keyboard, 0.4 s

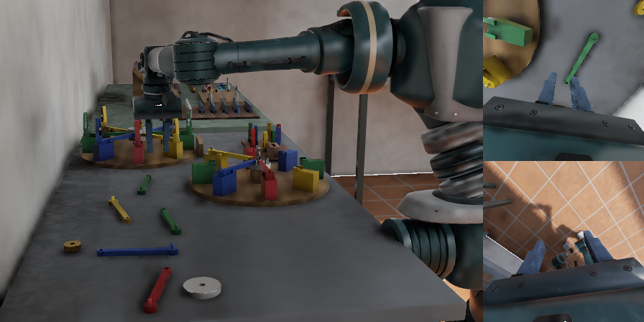R 620 248 1754, 0 100 1, 94 0 -35, 69. L -199 332 1459, -2 100 4, -97 0 -23, 26. Base. Camera 427, 0 24 97, 100 0 0

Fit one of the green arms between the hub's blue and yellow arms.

L> a25 f46 s4 k2 e10 l1
